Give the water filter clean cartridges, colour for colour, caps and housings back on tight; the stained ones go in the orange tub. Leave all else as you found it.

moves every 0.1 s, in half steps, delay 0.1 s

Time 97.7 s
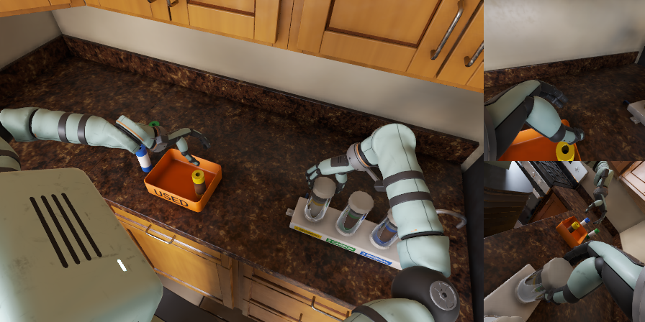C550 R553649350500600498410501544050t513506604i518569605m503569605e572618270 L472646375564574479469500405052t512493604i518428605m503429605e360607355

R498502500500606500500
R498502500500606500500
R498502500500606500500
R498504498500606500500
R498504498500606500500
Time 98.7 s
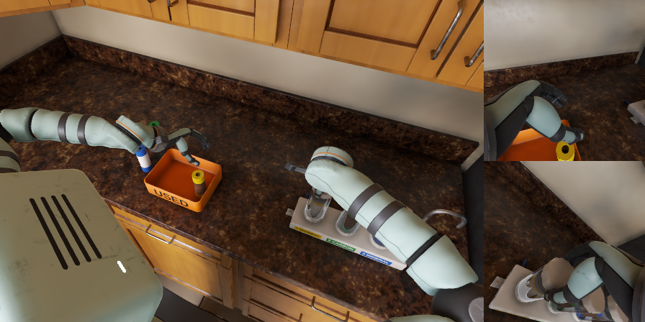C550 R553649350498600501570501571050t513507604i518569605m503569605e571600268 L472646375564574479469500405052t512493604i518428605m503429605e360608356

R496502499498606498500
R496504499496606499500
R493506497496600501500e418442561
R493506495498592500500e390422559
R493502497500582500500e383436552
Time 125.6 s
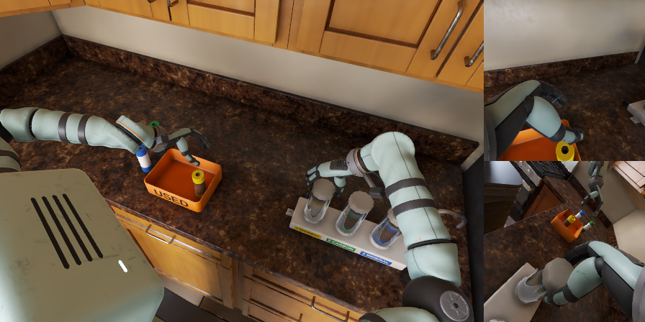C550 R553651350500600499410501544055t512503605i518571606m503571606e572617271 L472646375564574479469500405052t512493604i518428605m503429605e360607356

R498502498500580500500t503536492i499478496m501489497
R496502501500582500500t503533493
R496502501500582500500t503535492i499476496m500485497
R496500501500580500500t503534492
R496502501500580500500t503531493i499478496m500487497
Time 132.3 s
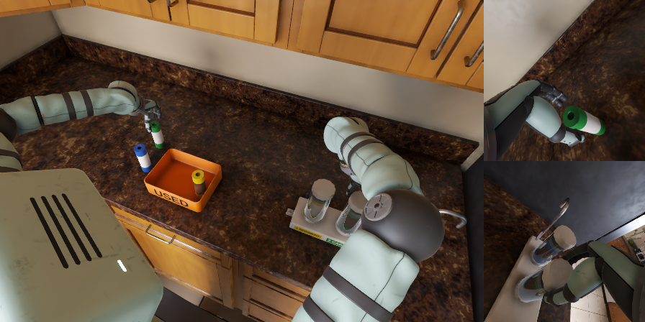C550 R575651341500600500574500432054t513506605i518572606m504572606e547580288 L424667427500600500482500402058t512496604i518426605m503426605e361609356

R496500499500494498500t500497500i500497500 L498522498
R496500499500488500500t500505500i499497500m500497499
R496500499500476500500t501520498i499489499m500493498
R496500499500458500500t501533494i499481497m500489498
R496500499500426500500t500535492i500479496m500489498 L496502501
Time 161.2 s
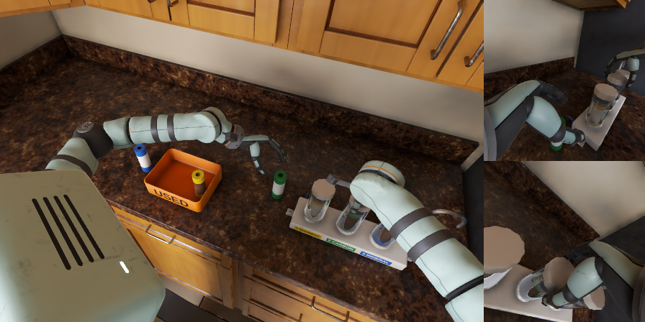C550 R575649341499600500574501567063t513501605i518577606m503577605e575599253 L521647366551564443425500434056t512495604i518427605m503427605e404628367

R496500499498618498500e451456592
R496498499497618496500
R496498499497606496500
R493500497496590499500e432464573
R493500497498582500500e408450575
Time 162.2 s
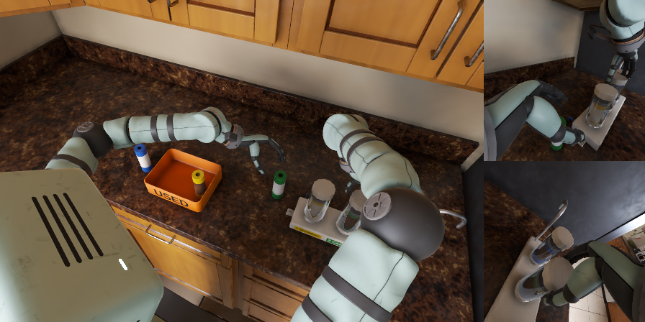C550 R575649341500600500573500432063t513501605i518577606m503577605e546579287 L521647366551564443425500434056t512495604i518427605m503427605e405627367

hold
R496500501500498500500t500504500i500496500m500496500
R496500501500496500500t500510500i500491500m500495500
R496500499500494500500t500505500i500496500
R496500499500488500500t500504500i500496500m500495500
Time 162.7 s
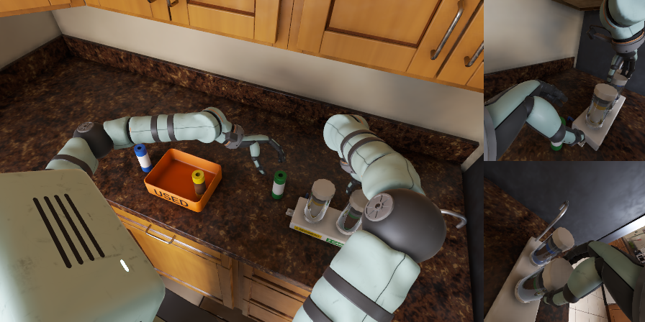C550 R575649341500600500574500433057t513504605i518574606m503574605e546579287 L521647366551564443425500434056t512495604i518427605m503427605e405628367

R496500499500474500500t500498500i500501500m500495500
R496500499500458500500t500505500i499497500m500499500
R497500496500430500500t500515499i499491499m500496499
R496500499500404500500t500526496i499484498m501493498
R496500499500392500500t500528495i500484498m501492498
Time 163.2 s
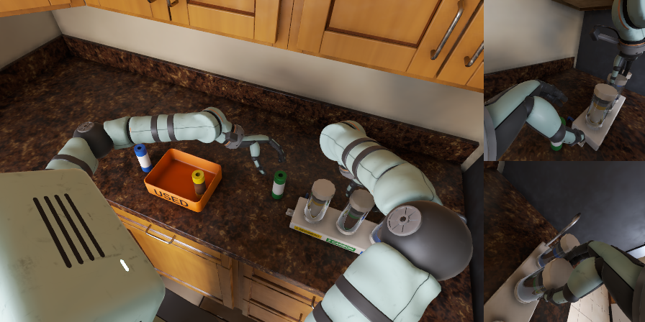C550 R575649341500600500593500463052t514506605i518571605m503571605e552577280 L521647366551564443425500434056t512495604i518427605m503427605e405628367

R495500497500390502500t500528495i500483498m501490499
R495500497500390502500i500482498
R496500499502390502500
R496500499502390502500m500490498
R495502497500390500500
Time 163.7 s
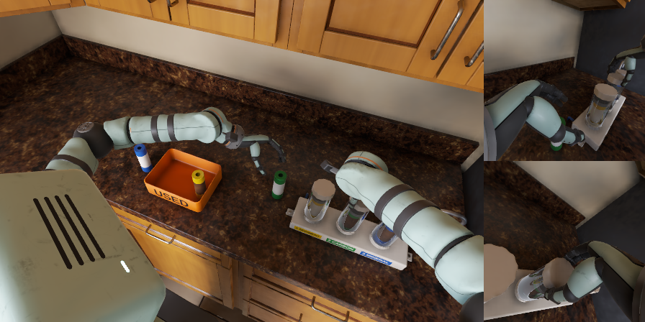C550 R575649341500600499579501561050t513508605i519570605m503571605e569585256 L521647366551564443425500434056t512495604i518427605m503427605e405628367

R495502497500392500500t500526495i499484498m500491498e523538450
R495500497500394502500t500525496
R497500496500394502500t500524496
R497498496500392502500i499484498
R495496497501390504500t501523496
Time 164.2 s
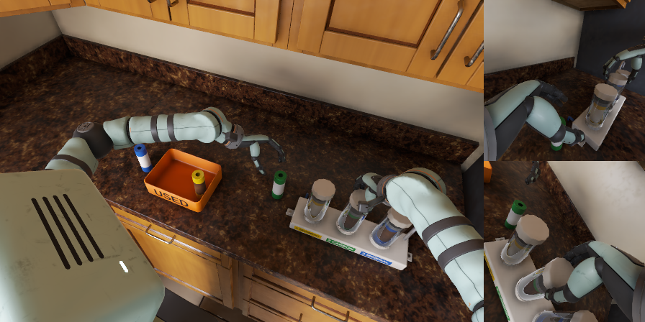C550 R575649340501600499490501599050t513508605i519571605m503571605e575595246 L521647366551564443425500434056t512495604i518427605m503427605e404628367

R496496499501390504500e505562570
R496494499500394502500e497570587 Le528498498
R493496497500400502500e485578599
R493502497498428502500e480572584
R493506497498468502500
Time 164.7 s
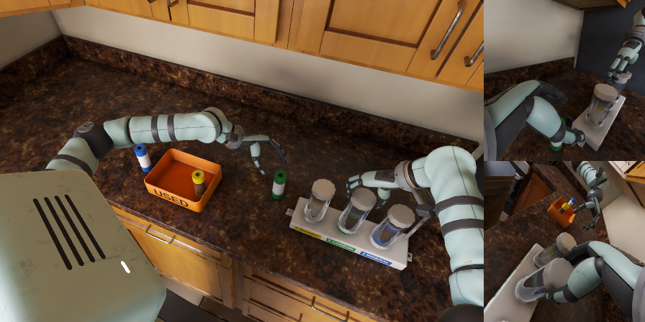C550 R575647340501600501411500545050t513508605i519570605m503571605e575610263 L521647366551564443425500434056t512495604i518427605m503427605e404627367

R493504497i499485498m501492499
hold
hold
hold
R494482499500504498500t501525496i498484498m501491499
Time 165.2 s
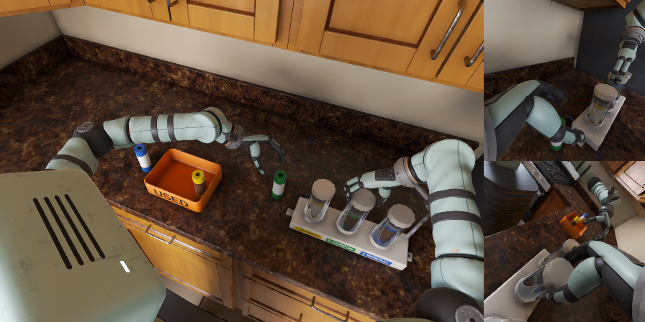C550 R575647340500600500405500532050t513508605i519570605m503571605e573615268 L521647366551564443425500434056t512495604i518427605m503427605e404627367

R493458497500508498500t501527495i498483497m501490498e497496509
R495432497500520500500e497496505
R495414497500534500500e499480496
R493406497500540500500t502528495
R493410497500540500500
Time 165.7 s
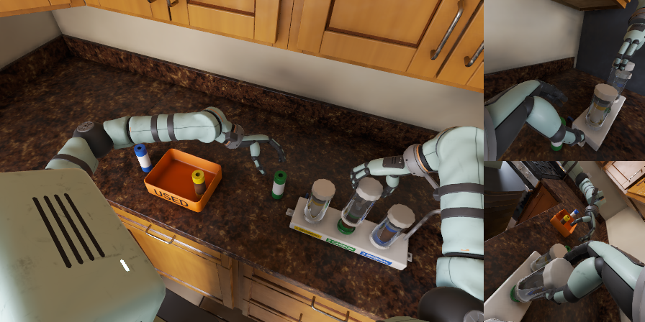C550 R575634340500600500411500546050t512508605i518570605m503571605e573612267 L521647367551564443425500434056t512495604i518427605m503427605e404627367

R495426497500532500500
R493442493500524500500
R490454475500522500500
R489466457500522500500
R489486441500526500500
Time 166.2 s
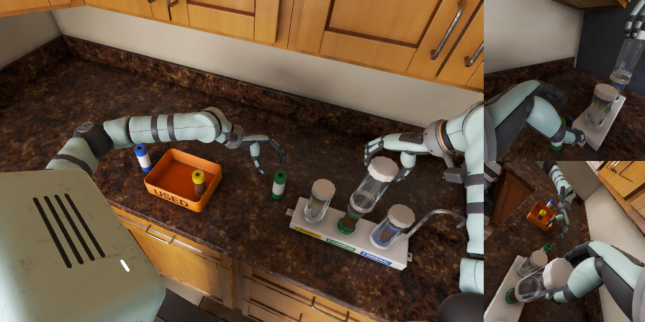C550 R574615338500600499429500570050t512508605i518570605m503571605e574602261 L521647367551564443425500434056t512495604i518427605m503427605e404627367

R486510433500532500500
R484542434500540500500
R484570438500550500500
R488596449498560500500
R490612461498564502500
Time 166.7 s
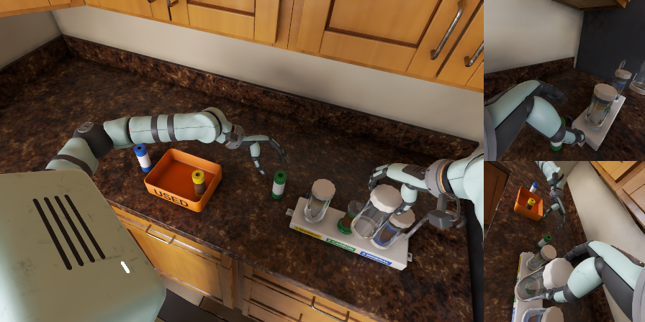C550 R572621321501600500457500590050t512508605i518570605m503571605e577603234 L521647366551564443425500434056t512495604i518427605m503427605e404628367

R492616473500560500500
R493612483500554500500
R493594491500540500500
R493576497498528500500
R496556499498516500500
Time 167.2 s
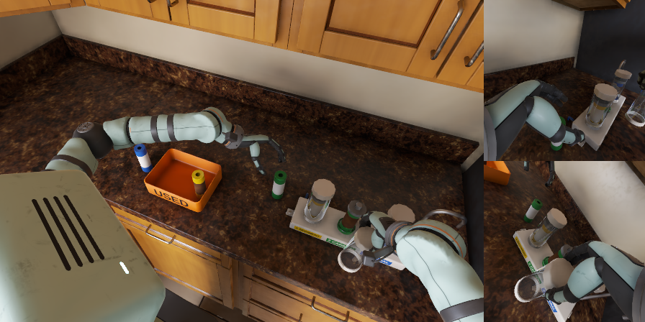C550 R571651315500600500508500600050t512508605i518570605m503571605e574603219 L521647366551564443425500434056t512495604i518427605m503427605e404628367

R496538499500508500500
R496520499
hold
hold
R496502501
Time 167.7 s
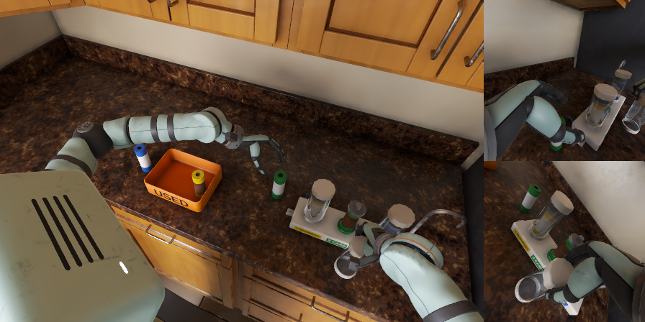C550 R571659314500600500516500599050t513508605i518570605m503571605e575605219 L521647366551564443425500434056t512495604i518427605m503427605e404627367

Rt502521497i500487499m500493499
Rt500507500i500496500m500497500
Rt500499500i500501500m500501500
Ri499501500m500501500
Rt500499500i499502500m500502500
Rt500498500i500502500m500503500
Rt500494500i500505500m500506500
Rt500493500i500507500m500507500
Rt500496500i500505500m500503500
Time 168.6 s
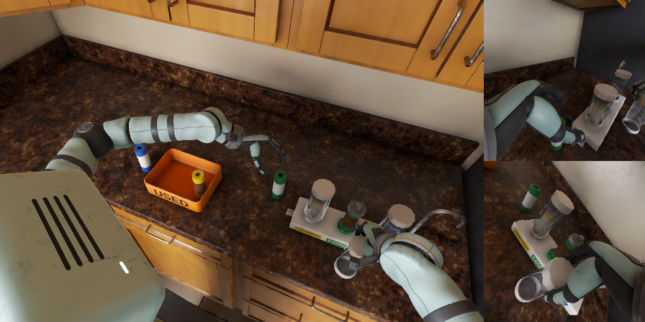C550 R571659314500600500516500599058t513504605i518574605m503575605e575605219 L521647366551564443425500434056t512495604i518427605m503427605e405628367

Ri500502500
R494498501t500501500
R494484501i500499500
R494466501500502500500
R495456507500506500500
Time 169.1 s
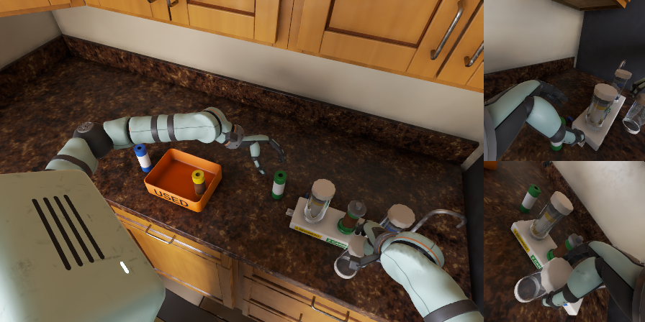C550 R571658315500600500516500599066t513500605i518579605m503578605e575605219 L521647366551564443425500434056t512495604i518427605m503427605e404628367

R497456519500508500500
R503460544500514500500e513510543
R506466568500522498500e517516572
R507480584500526498500
R507494588500526500500
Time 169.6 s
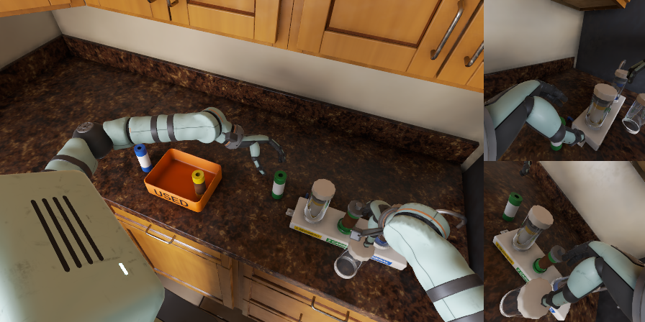C550 R573646324500600500528500596065t513500605i518578605m503578605e577605229 L521647366551564443425500434056t512495604i518427605m503427605e404628367

R505510572500520498500
R502524550500514498500
R500536526502512498500
R497544509502510498500
R496544501502506500500
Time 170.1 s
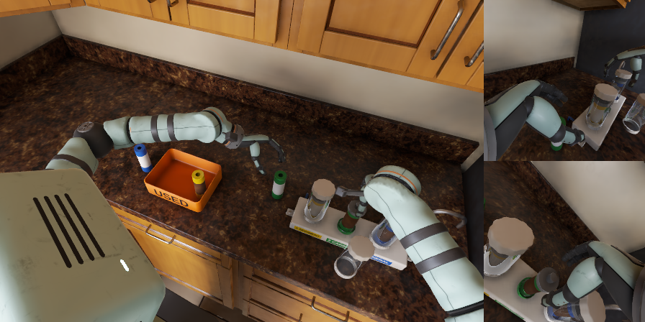C550 R575650341500600499544501590065t513500605i518578605m503578605e578611248 L521647367551564443425500434056t512495604i518427605m503427605e405627367

R496540499
R496524499
hold
hold
hold
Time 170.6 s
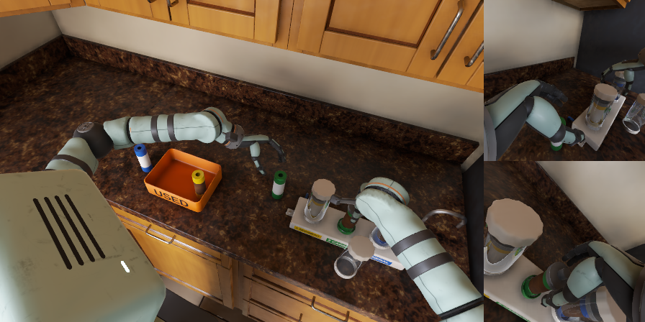C550 R575658341500600500547500589065t513500605i518578605m503578605e578614248 L521647366551564443425500434056t512495604i518427605m503427605e404628367

Rt500504500i500494500m500495500
hold
Rt500504500m500495500
Rt500504500i500495500m500495500
Rt500504500i500495500m500495500
Rt500504500i500495500m500495500
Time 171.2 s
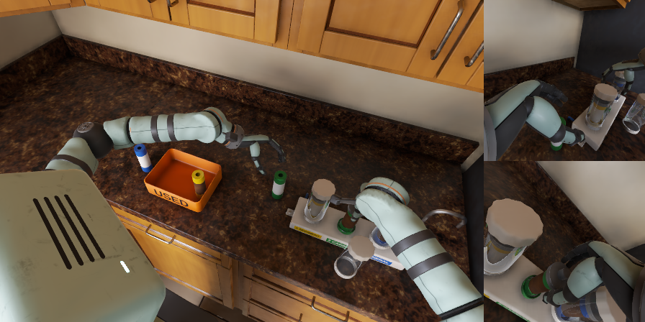C550 R575658341500600500547500589055t513504605i518572605m503572605e578614248 L521647366551564443425500434056t512495604i518427605m503427605e404628367

Rt500504500i500495500m500495500
Rt500504500i500495500m500495500
Rt500504500i500495500m500495500
Rt500504500i500495500m500495500
Rt500504500i500498500m500495500
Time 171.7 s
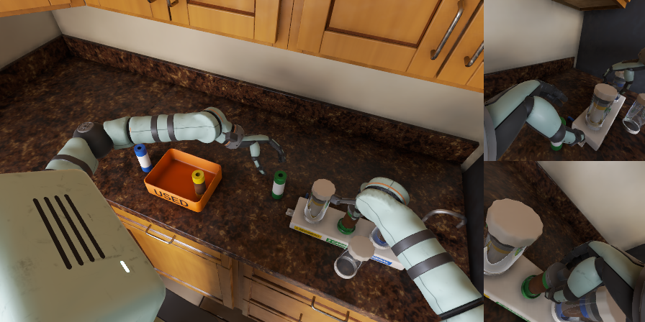C550 R575658341500600500547500589042t513510605i518564605m503565605e578614248 L521647366551564443425500434056t512495604i518427605m503427605e404628367

Rt499500500i500501500m500495500
Rt500505499i500497499m500499499
Rt501516497i500490498m501496498
Rt502525495i499485497m501494498
Rt501519497i499489498
R494490499t501519497i499487498m500492498
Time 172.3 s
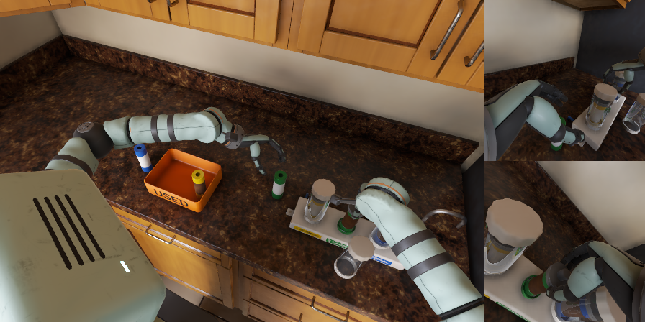C550 R575658341500600500547500589038t513512604i518562605m503562605e578614248 L521647366551564443425500434056t512495604i518427605m503427605e404628367

R494472499
R493456507t501520496i500486497
R491450520498498500500
R486448543498494500500t501521496
R481448572500492500500t502524495i499485496m501491498
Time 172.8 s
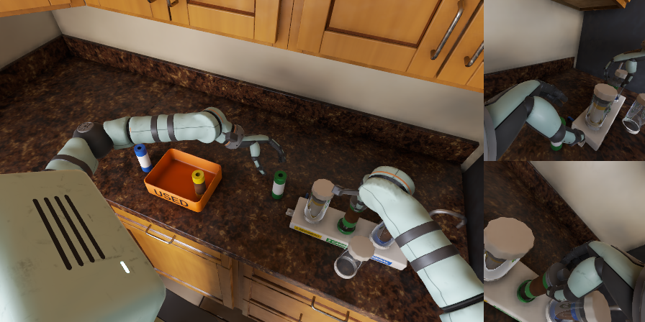C550 R574650343500600500546500589037t513512604i518562605m503562605e578611250 L521647366551564443425500434056t512495604i518427605m503427605e404628367

R472452593502490498500t502526494i499483495m501490497 L498502500
R459458601502488498500
R449464591500488500500
R440470568502490500500t502527494m500491497
R431476537502490500500
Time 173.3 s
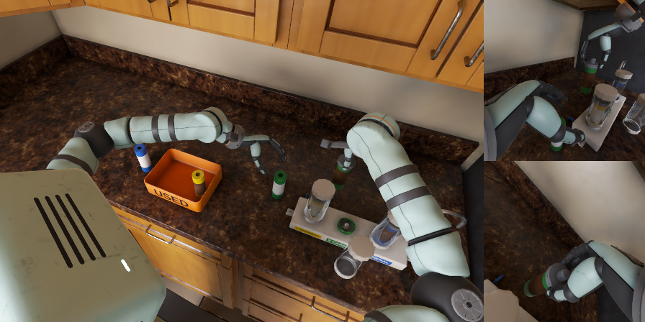C550 R565636368499600499536501593037t513512604i519561605m504561605e568609278 L521647367551564443425500434056t512495604i518427605m503427605e405628367

R422480506502490498500
R414484479502490500500
R406490454500490500500 L495500497
R410496441500490500500
R422500441500492500500
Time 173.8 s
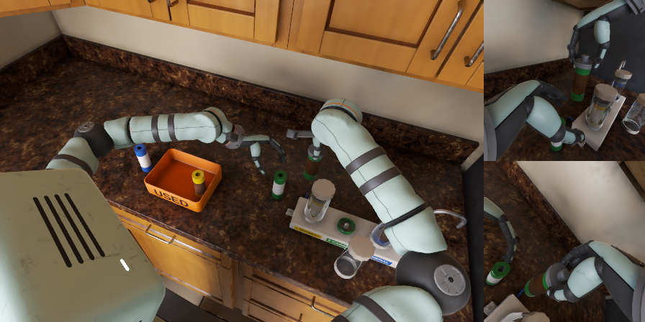C550 R545632366500600500528500596037t513512605i519561605m503561605e566605279 L521647366551564443425500434056t512495604i518427605m503427605e405627367

R440506450498494502500
R458512464
R474512478498498500500
R488508490t503527494i498484496
hold
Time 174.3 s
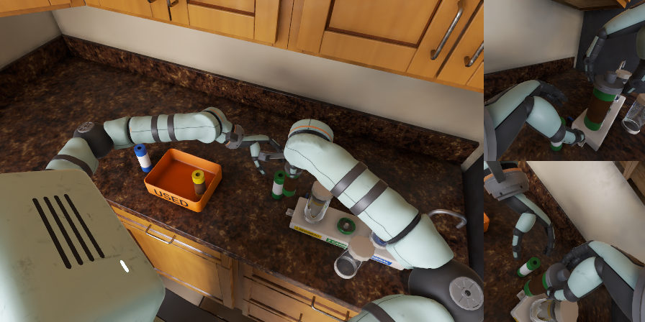C550 R532634355500600500523500597037t513512605i519561605m503561605e568603275 L521647366551564443425500434056t512495604i518427605m503427605e405628367

hold
hold
hold
L508502485t500496500i500503500m500503500
L521504468i500502500m500501500
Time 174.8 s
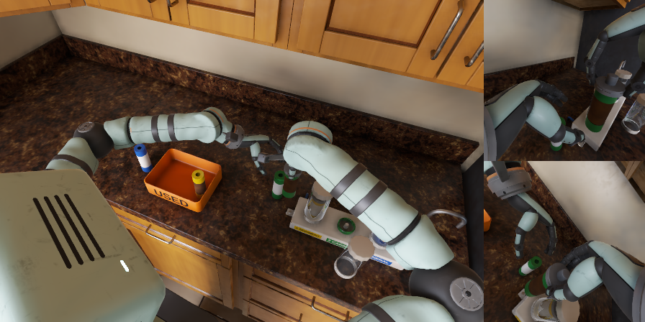C550 R532634354500600500523500597037t514512605i517562605m503561605e568603275 L521647366551564443425500434056t512495604i518427605m503427605e405627367

L532506457t501488500i500507500m500504500
L535506452t500499500i500501500m500500501
L530504459t501490499i500507500m500504500
L520502469t500503500i500499500m500501500
L507502483
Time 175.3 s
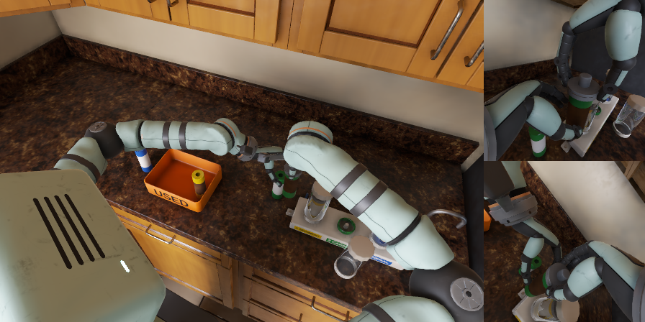C550 R532634354500600500523500597037t514512605i517562605m503561605e568603275 L530648356551564443425500434045t513488604i518431605m503430605e413626366

Li500498500
Li500499500
hold
Rt501530492i500481495m501490497 Lt500497500i500503500m500503500
Rt502532491i500479494m501489497 Lt500495500i500505500m500505500
Rt502533490 Lt500495500
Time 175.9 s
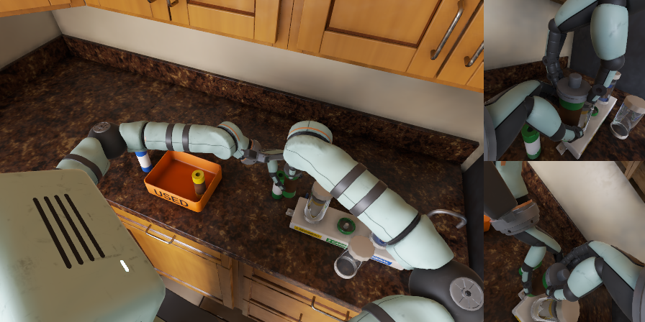C550 R532634355500600500523500597037t514512605i518562605m503561605e568603275 L532648354551564443425500434046t513490605i518431605m503431605e414626366

Lt500495500i500505500m500505500
Lt500496500i500505500m500505500
Ri498479493 Lt500496500i500505500m500505500
Lt500496500i500505500m500505500
Lt500501500i500505500m500505500
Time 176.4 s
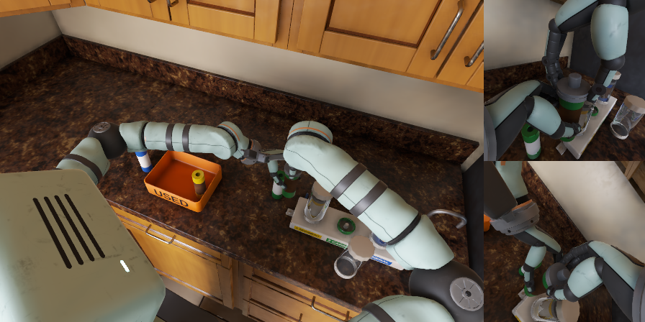C550 R532634355500600500523500597036t513513605i519561605m503562605e568603275 L532648354551564443425500434032t513484605i518439605m503439605e414626366

Lt500499500i500501500m501500500
Lt501486497i500507498m500503499
Lt502473492i499514495m500506497
Lt503467488i499520493m500510496
hold
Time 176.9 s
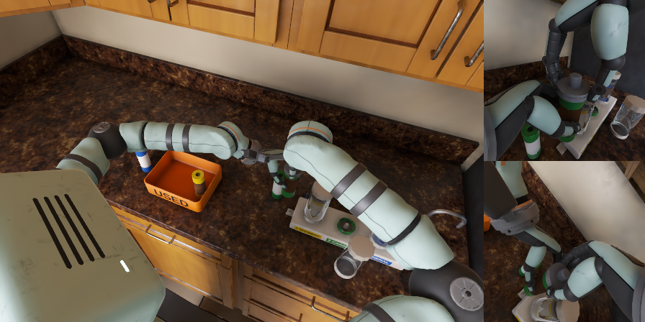C550 R532634355500600500523500597036t513513605i519561605m503562605e568603275 L532648354551564443425500434027t513482604i518442605m503441605e414626366

R496498499 Lt503469488i500520493m501511497
R496494499 L496500499
R494490499
R494488499
R496484499
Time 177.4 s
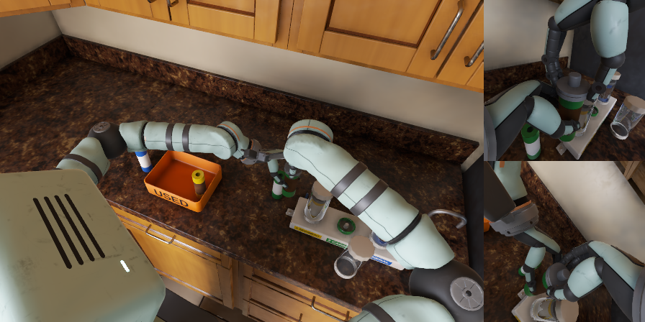C550 R532633355500600500523500597036t513513605i519561605m503562606e568603275 L532648354551564443425500434026t514480604i519443605m504441605e414626366

R496480499
R496480499
R496486499
R496492499
hold
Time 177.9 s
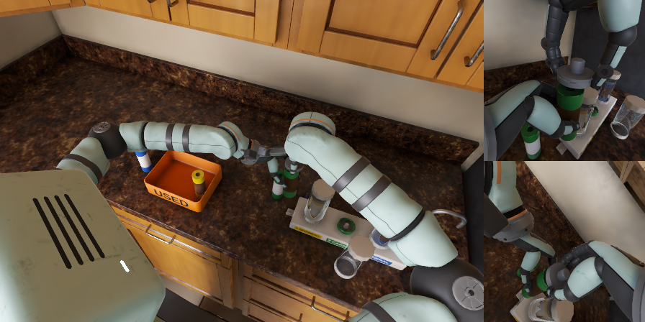C550 R532629354500600500523500597036t513513605i519561605m503562606e567600275 L532648354551564443425500434026t513480604i520443605m504441605e414626366

hold
R494494503t504531491m501488496 L479506505500498500500t503471489m500512496
R495492507500500502500t504530491i498480494m501489496 L458512516500494500500t503472490i497518494
R494510515501498504500t504529492i498481494 L438522534500490502500t503473490m500511496
R494534525501498506500i498482495m501490497 L423530550500486502500t503474491i498517494
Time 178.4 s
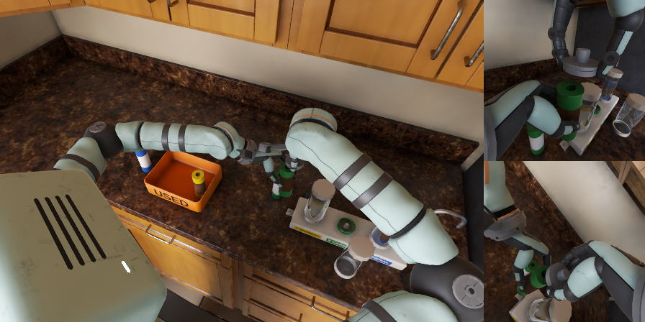C550 R531628356499600500523500597036t514512605i518561605m503561605e567601276 L526650357552565444427500431026t513480604i518442605m503441605e407627367

R495556533504498512500t502528493 L413528564500480502500
R497574537504496516500 L404524571500476502500m501510497
R498586541505494517500 L398518572501474504500t501475492
R498588541505494517500 L395510569501474504500
R497580535504496516500t500527493i499483495m500491497 L390504559501474504500
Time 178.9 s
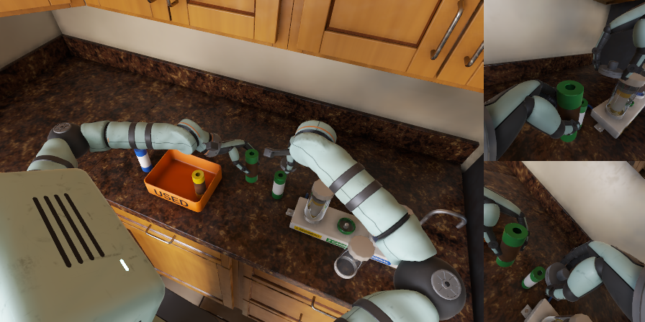C550 R531643365488599502520501598036t515512605i518562605m504561605e567613279 L504656374560566455441499419026t514480604i518442605m503441605e387628367

R496568527504498514500 L382504548501472504500i499516495
R495550521503498510500 L378506533501474504500
R494534515 L379510518501478504500
R495518507500500502500 L395514504498482502500
L412518495498486502500
